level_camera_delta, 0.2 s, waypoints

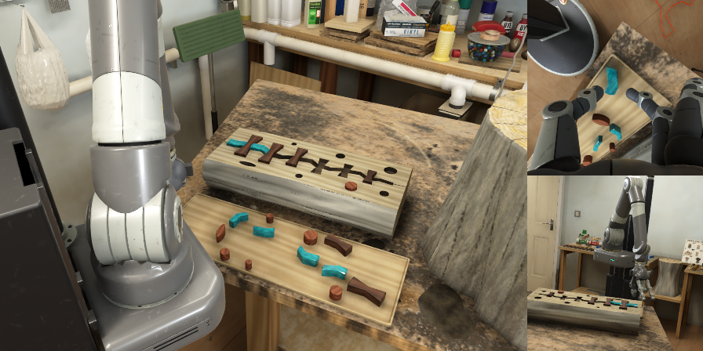R -236 718 866, -1 100 5, -17 -5 98, 38, tips 0 -32 176, 30 119 162, 0 29 178, -30 118 163. Base. Camera 794, 0 57 82, 100 0 0

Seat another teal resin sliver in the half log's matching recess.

R500515499500500501501t500500500i500506494m500500500r500503497 B500500500
